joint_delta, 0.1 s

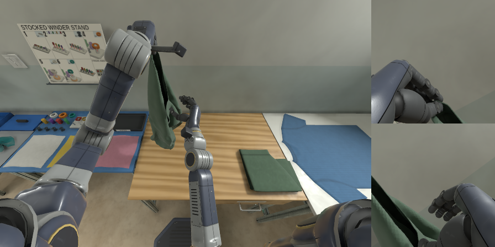R joints 73 -37 -88 111 -2 -10 37, 516 35 617, 71 70 -9, 68 -66 32, 44, tips 15 17 124, 21 77 126, 4 77 125, -12 78 121, -28 79 110. L joints 14 72 -39 103 2 -89 37, 610 114 790, 70 5 -71, -71 -5 -70, 0, tips 15 -39 125, 21 -50 126, 3 -47 126, -13 -47 121, -28 -49 110. Torso joints 768. Base. Head 0 49. Camera 112 2 966, 66 0 -75, 0 -100 0

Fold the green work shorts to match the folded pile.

R552426471464470504481499t500500500i500500500m500500500r500500500l500500500 L500501501501501499500500t505464481i497522489m502511494r500500500 B500500500 E500500
